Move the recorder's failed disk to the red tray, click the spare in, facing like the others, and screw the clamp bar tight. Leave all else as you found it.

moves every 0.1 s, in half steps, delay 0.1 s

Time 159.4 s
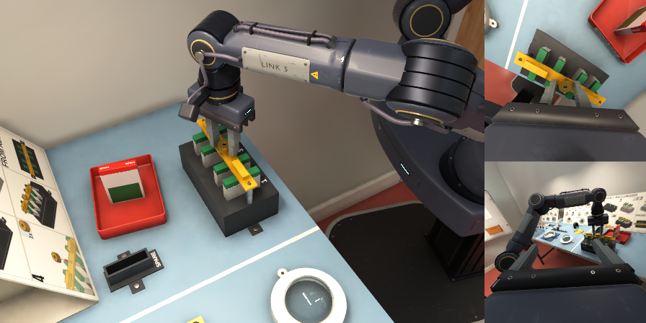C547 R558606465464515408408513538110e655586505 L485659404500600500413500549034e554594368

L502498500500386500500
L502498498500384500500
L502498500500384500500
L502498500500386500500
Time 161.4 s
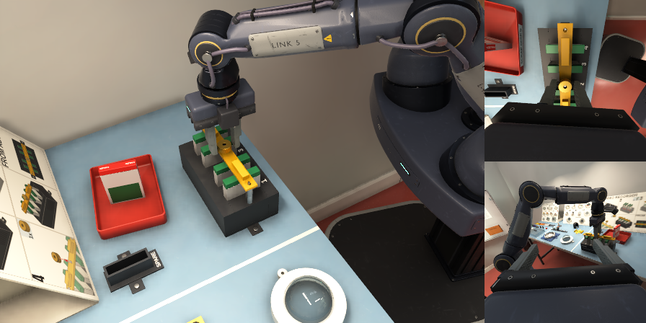C547 R558606465464515408408513538110e655586505 L485659404500600500582499558034e560582392

L502498500500432500500
L502498500500474500500
hold
hold
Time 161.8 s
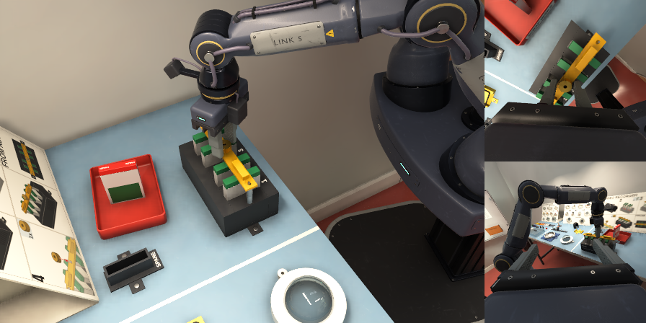C547 R558606465464515408408513538110e655586505 L485659404500600500552500585034e560582394

L502500498500500500466
hold
hold
hold
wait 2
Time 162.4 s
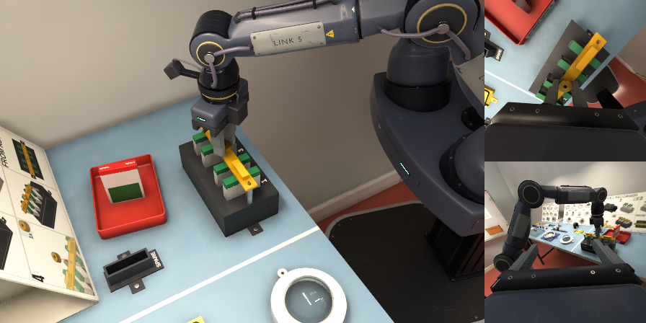C547 R558606465464515408408513538110e655586505 L485659404500600500552499585024e560582394

L502498500500508502500
L502498500500546502500
L502498500500588500500
L502498500500610500500
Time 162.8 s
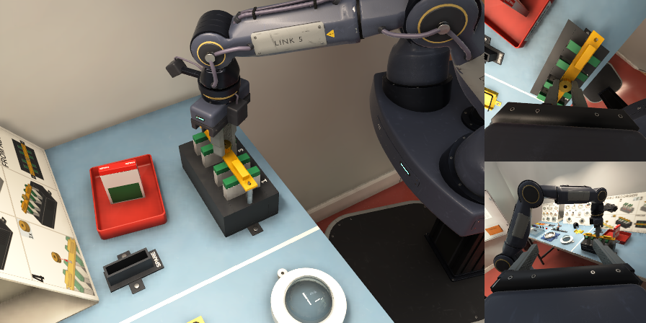C547 R558606465464515408408513538110e655586505 L485659404500600500563500578023e560582393

L502498500500616500500
L502498500500616500500
L502498500500616500500
L502498500500616500500
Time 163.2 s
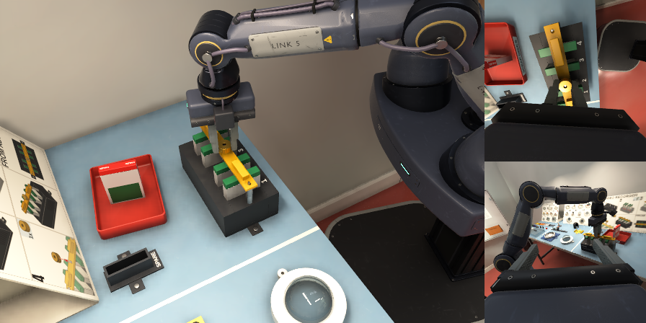C547 R558606465464515408408513538110e655586505 L485659404500600500600500497023e559584387

L502498500500614500500e495510469
L502498500500614500500
L502498500500614500500
L502498500500616500500
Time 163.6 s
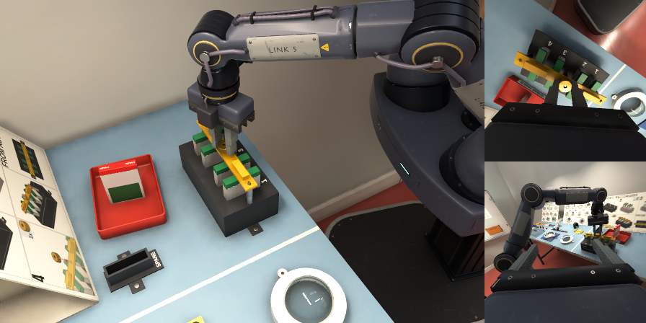C547 R558606465464515408408513538110e655586505 L485659404500600500573500432023e558585382

L502498500500614500500
L502498500500614500500
L502498498500616500500
L502498498500616500500
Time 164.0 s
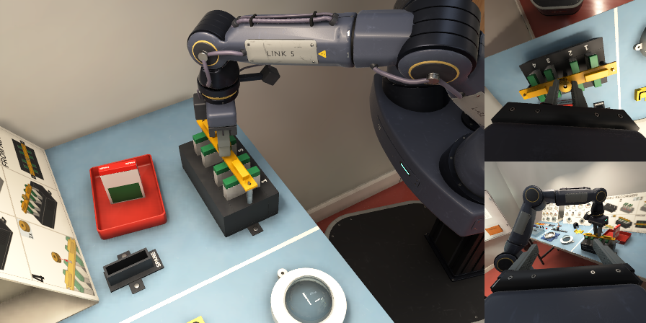C547 R558606465464515408408513538110e655586505 L485659404500600500498500400023e557587378

L502498498500616500500
L502498498500616500500
L502498498500616500500
L502498498500614500500e492516477
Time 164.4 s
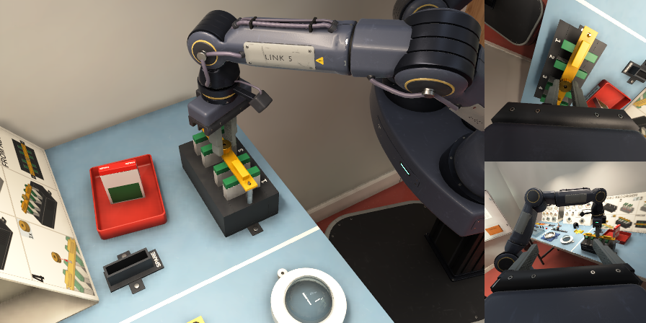C547 R558606465464515408408513538110e655586505 L485659404500600500425500434023e556589374

L502498498500616500500
L502498498500616500500
L502498498500614500500
L502498498500616500500
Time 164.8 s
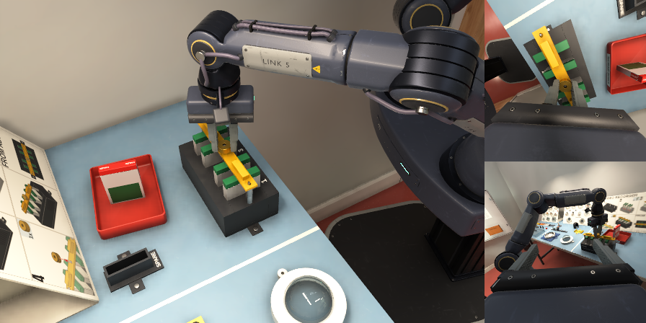C547 R558606465464515408408513538110e655586505 L485660404500600500402500521023e555593369

L502498498500616500500
L502498498500616500500
L502498498500618500500e492522483
L502498498500616500500
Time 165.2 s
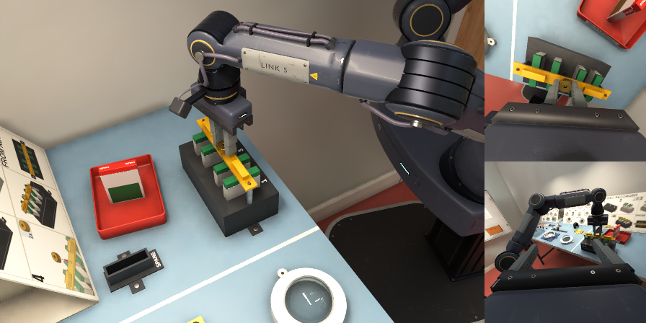C547 R558606465464515408408513538110e655586505 L485660404500600500442500581023e554595367

L502498498500608500500
L502498498500568500500
hold
L502498500500504500500
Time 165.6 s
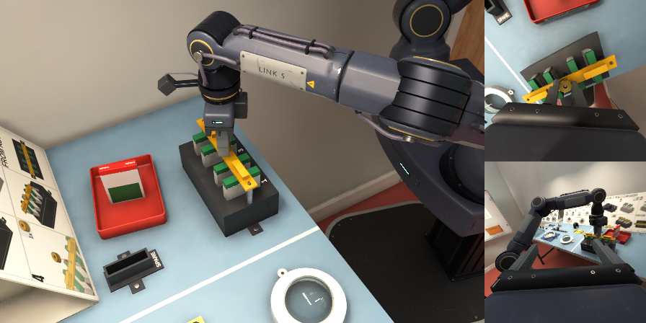C547 R558606465464515408408513538110e655586505 L485660404500600500510500599023e553599365

hold
L502498500500500500511
hold
hold
hold
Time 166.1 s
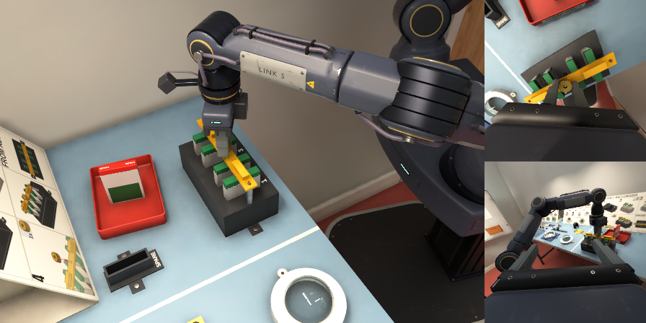C547 R558606465464515408408513538110e655586505 L485660404500600500511500599033e553599365

L502498500500492500500
L502498500500454500500
L502498500500412500500
L502498500500390500500
